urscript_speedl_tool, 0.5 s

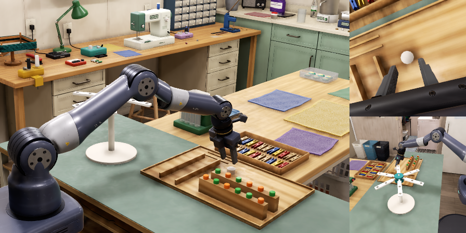R 226 796 1733, 24 94 24, 69 1 -72, 43. Base. Camera 869, 1 35 94, 100 -4 0

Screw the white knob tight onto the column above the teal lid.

speedl(in_tool([0.000, 0.000, 0.008, 0.00, -0.01, 0.00]), a=5)
rq_move(156)
set_base([0.000, 0.000, 0.000])
